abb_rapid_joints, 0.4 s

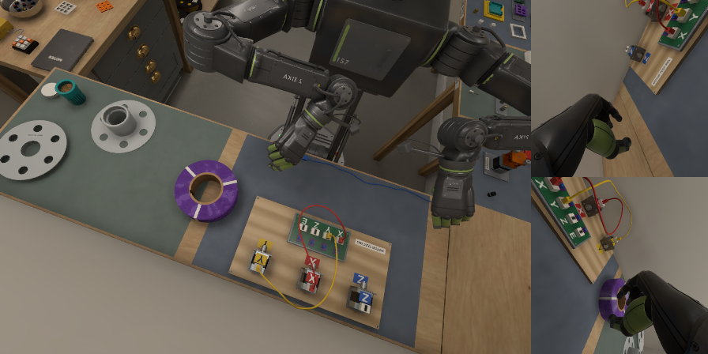R joints 103 25 -98 125 58 -114 80, 427 -134 135, 7 -54 -84, 100 4 6, 19, tips 15 23 124, 15 71 125, 6 43 74, -10 40 66, -21 39 60. L joints 105 63 -101 134 48 -98 57, 431 310 135, 6 53 -85, -100 3 -5, 20, tips 15 -23 124, 15 -72 125, 6 -44 74, -10 -40 66, -22 -39 59. Torso joints 371. Base. Camera 703 -105 717, -35 -5 -94, -33 94 7
T_ROB_R: MoveAbsJ [102.6,25.3,-97.8,125.0,57.6,-113.6,80.0], vmax, fine, tool0;
T_ROB_R: g_MoveTo 19.1;
T_ROB_R: Set_thumb [15.0,23.0,124.2];
T_ROB_R: Set_index [15.3,70.8,125.2];
T_ROB_R: Set_middle [6.3,43.3,74.4];
T_ROB_R: Set_ring [-9.8,40.2,65.8];
T_ROB_R: Set_little [-21.1,39.4,59.8];
T_ROB_L: MoveAbsJ [104.9,62.6,-101.0,134.4,47.6,-97.9,57.0], vmax, fine, tool0;
T_ROB_L: g_MoveTo 19.8;
T_ROB_L: Set_thumb [15.3,-22.7,124.4];
T_ROB_L: Set_index [15.3,-71.6,125.3];
T_ROB_L: Set_middle [6.4,-43.6,74.3];
T_ROB_L: Set_ring [-9.8,-40.2,66.0];
T_ROB_L: Set_little [-21.5,-39.1,59.4];
Set_torso [370.9];
Set_base [0.0,0.0,0.0];

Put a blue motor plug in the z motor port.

T_ROB_R: MoveAbsJ [105.0,23.6,-100.7,124.3,59.2,-114.2,80.2], vmax, fine, tool0;
T_ROB_R: g_MoveTo 18.9;
T_ROB_R: Set_thumb [15.2,22.8,124.2];
T_ROB_R: Set_index [15.2,70.9,125.1];
T_ROB_R: Set_middle [6.3,43.3,74.5];
T_ROB_R: Set_ring [-9.8,40.1,65.5];
T_ROB_R: Set_little [-20.8,39.4,59.9];
T_ROB_L: MoveAbsJ [105.3,62.2,-102.1,135.4,46.1,-100.6,55.9], vmax, fine, tool0;
T_ROB_L: Set_thumb [15.1,-22.1,124.4];
T_ROB_L: Set_index [15.3,-71.7,125.5];
T_ROB_L: Set_middle [6.3,-43.7,74.5];
T_ROB_L: Set_ring [-9.9,-40.2,65.9];
T_ROB_L: Set_little [-21.3,-39.3,59.5];
Set_torso [369.5];
Set_base [0.1,0.0,0.0];
